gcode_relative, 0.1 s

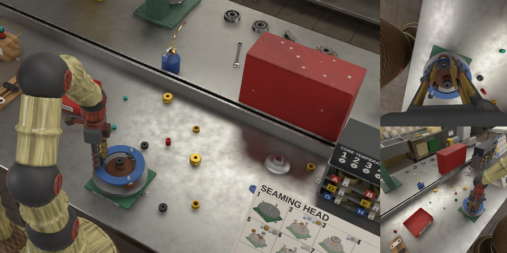R 351 223 122, 0 0 -100, 81 59 0, 37. Base. Camera -287 -689 1467, 52 44 -73, 68 -73 5

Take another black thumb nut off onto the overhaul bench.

G91 G1 X0.4 Y0.0 Z-0.4 A-0.1 B0.0 C-0.4 S37.2
